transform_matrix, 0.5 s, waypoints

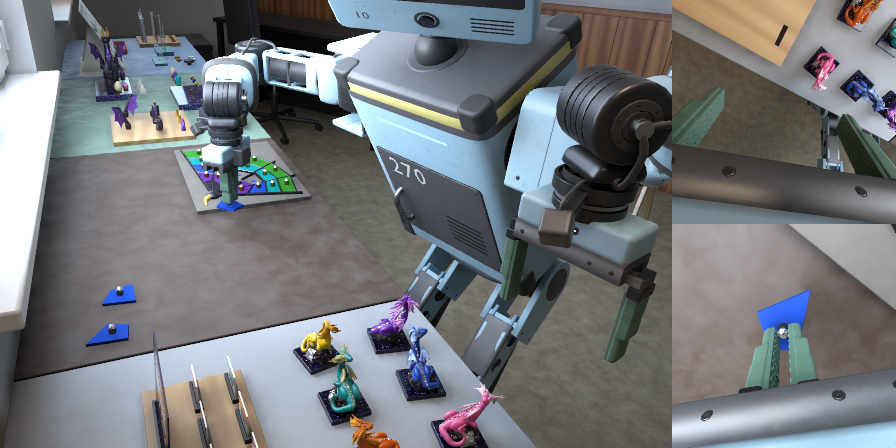R 340 -348 876, 0 1 -100, -86 -51 0, 11. L 368 429 1050, 0 0 -100, 0 -100 0, 110. Base. Camera 834 655 1388, -55 -70 -46, -80 60 3
right matrix: 0.506 -0.863 -0.003 0.340 -0.863 -0.506 0.011 -0.348 -0.011 -0.003 -1.000 0.876; gripper: 0.011
left matrix: 1.000 0.000 0.000 0.368 0.000 -1.000 -0.002 0.429 0.000 0.002 -1.000 1.050; gripper: 0.110
base: 0.000 0.000 0.000

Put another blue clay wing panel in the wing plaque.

right matrix: 0.297 -0.955 -0.002 0.223 -0.955 -0.297 0.013 -0.482 -0.013 -0.002 -1.000 0.873; gripper: 0.008
left matrix: 1.000 0.000 0.000 0.368 0.000 -1.000 0.000 0.429 0.000 0.000 -1.000 1.050
